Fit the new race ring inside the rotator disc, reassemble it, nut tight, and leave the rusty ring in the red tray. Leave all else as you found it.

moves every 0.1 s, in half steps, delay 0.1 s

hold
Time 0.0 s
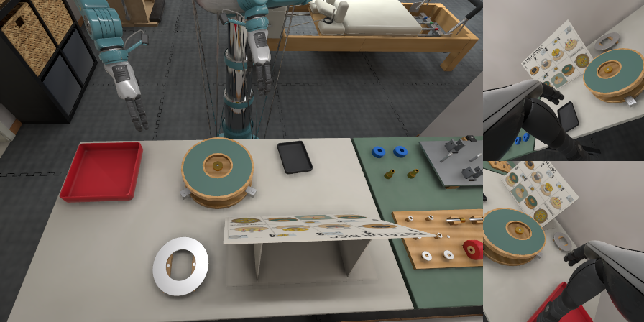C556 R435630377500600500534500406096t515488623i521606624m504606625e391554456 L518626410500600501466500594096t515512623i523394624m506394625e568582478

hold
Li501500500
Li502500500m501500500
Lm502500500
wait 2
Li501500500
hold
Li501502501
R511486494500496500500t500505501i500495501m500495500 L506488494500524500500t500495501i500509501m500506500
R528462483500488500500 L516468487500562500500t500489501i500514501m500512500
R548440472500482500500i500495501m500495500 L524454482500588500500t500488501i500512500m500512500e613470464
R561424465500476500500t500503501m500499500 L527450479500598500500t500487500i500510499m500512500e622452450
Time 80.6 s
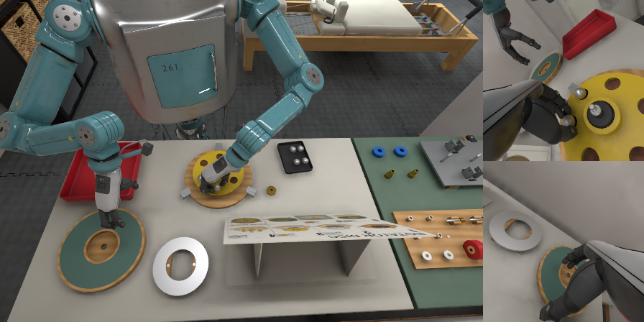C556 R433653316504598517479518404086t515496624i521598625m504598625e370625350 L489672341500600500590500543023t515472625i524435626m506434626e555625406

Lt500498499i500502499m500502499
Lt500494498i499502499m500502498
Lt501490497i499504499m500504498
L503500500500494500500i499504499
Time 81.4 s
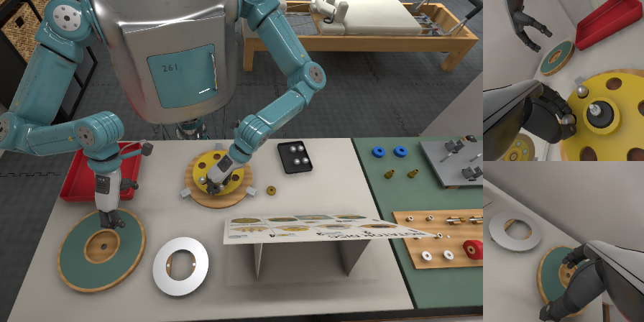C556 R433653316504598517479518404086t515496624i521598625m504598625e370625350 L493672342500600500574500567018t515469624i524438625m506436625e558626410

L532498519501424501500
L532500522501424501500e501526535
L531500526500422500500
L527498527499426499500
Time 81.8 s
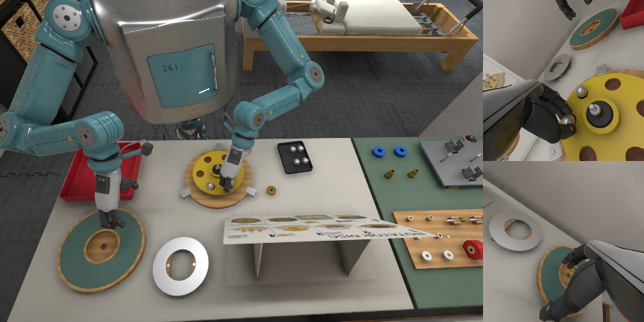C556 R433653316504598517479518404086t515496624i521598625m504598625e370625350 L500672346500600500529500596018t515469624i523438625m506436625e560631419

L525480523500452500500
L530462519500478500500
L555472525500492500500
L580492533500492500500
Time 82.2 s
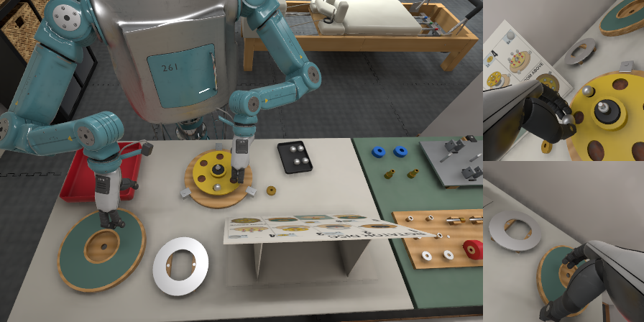C556 R433653316504598517479518404086t515496624i521598625m504598625e370625350 L506667351500600500499500600018t515470624i523438625m506436625e559635423

L593504540501490499500
L594506542501490499500e556464577
L596506541500492500500e554456578
L597504542500490500500e547452580
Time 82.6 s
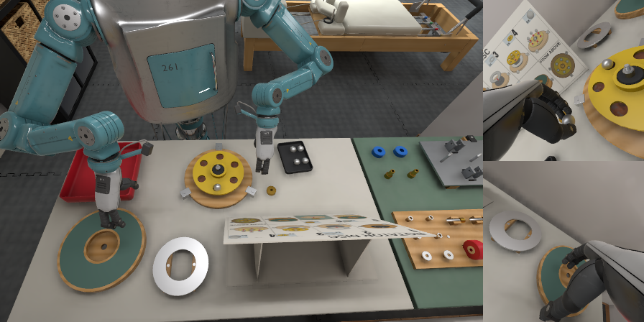C556 R433653316504598517479518404086t515496624i521598625m504598625e370625350 L523668358500600500493500600018t515470624i523438625m506436625e570629437

L597506542500490500500
L592508539500490500500
L577526533501492499500
L559544526501494499500
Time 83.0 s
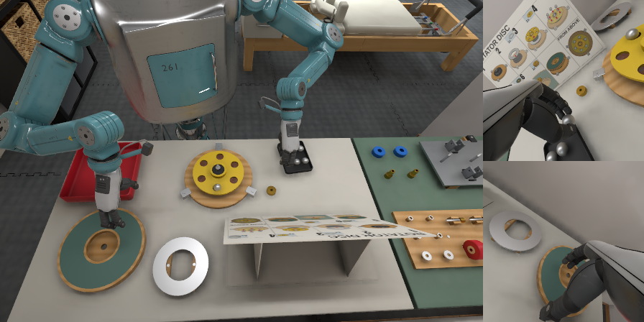C556 R433653316504598517479518404086t515496624i521598625m504598625e370625350 L545669367500600500485500599018t515470624i523438625m506436625e579619453

L534552514
L511548506
L500530500
hold
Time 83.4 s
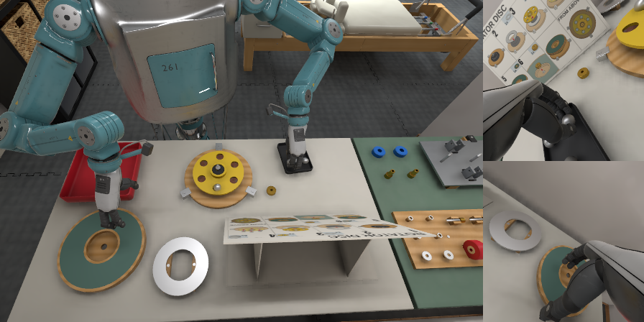C556 R433653316504598517479518404086t515496624i521598625m504598625e370625350 L551679370500600500483500599018t515470624i523438625m506436625e579618459

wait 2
Lt500495499i500502499m500502499
L500500500500502500500t500499500i500501500m500501500
Lt500501500i500499500m500499500
L500496500t500502500i500498500m500498500
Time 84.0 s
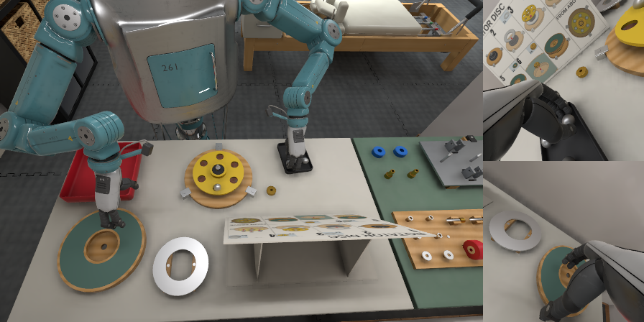C556 R433653316504598517479518404086t515496624i521598625m504598625e370625350 L551680370500600500483500599018t515470624i524438625m506436625e579619459

L500474500t500502500i500497500m500497500
L496448499t500503500i500497500m500497500
L473436487500512500500t500505500i500494500m500495500
L447440474500530500500
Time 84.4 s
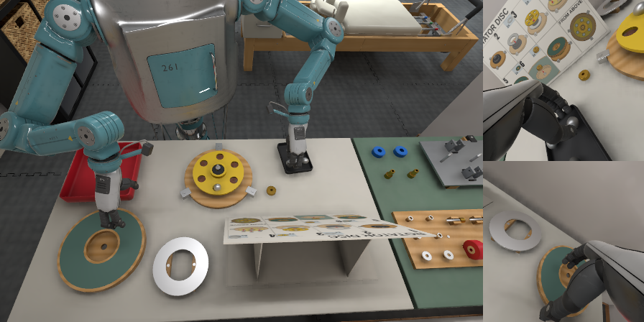C556 R433653316504598517479518404086t515496624i521598625m504598625e370625350 L550675370500600500484500599024t515473625i524435625m506433625e580616459

L417462461500550500500i500496500
L397482452500562500500
L387492445500566500500e478524406
L386492444500568500500
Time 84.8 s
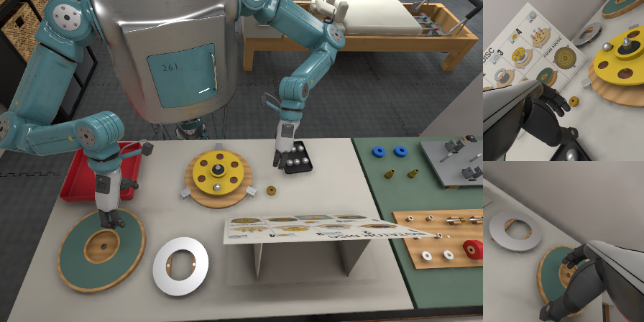C556 R433653316504598517479518404086t515496624i521598625m504598625e370625350 L535666363501600500516500599032t515476624i524430625m506429625e578619448

L386492447500568500500
L385492448501568501500
L386494447499568501500
L389496447499566501500
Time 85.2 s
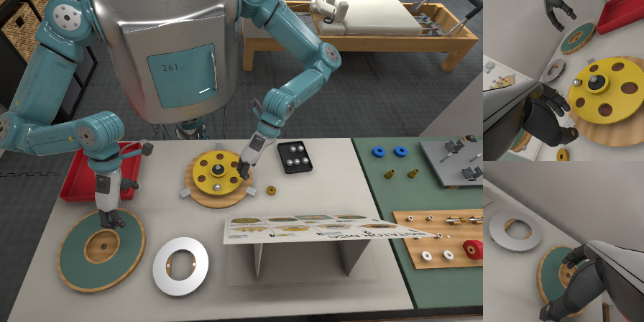C556 R433653316504598517479517404086t515496624i521598625m504598625e370625350 L511664351501600500561499580032t515477624i524430625m506429625e571622426

L403512455500558500500
L424528465500546500500
L458540480499526501500
L485540493
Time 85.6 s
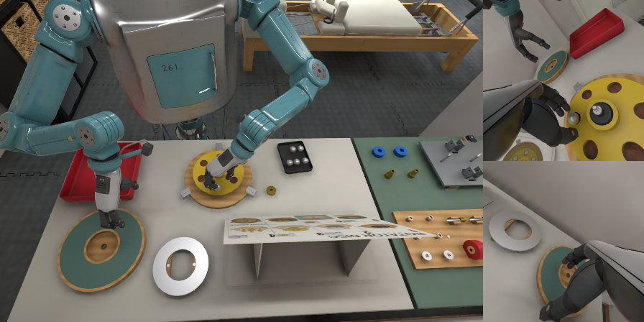C556 R433653316504598517479518404086t515496624i521598625m504598625e370625350 L492666343500600501586499551032t515477624i524429625m506429625e557623407

L500526500
hold
hold
L500502500t500501500
